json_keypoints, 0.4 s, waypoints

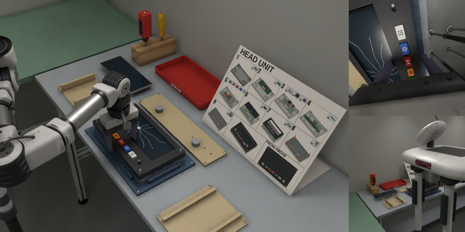R 502 -243 912, 0 0 -100, -100 0 0, 78. Base. Camera 99 -1079 1804, 45 61 -65, 81 -58 1
{"arm": {"points": [501.7, -243.1, 1031.8, 551.0, -242.6, 912.0, 453.2, -243.0, 911.6]}, "base": [0.0, 0.0, 0.000]}

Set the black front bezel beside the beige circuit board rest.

{"arm": {"points": [501.7, -243.2, 1031.8, 531.1, -242.8, 912.0, 473.2, -243.0, 911.7]}, "base": [0.1, 0.1, 0.000]}
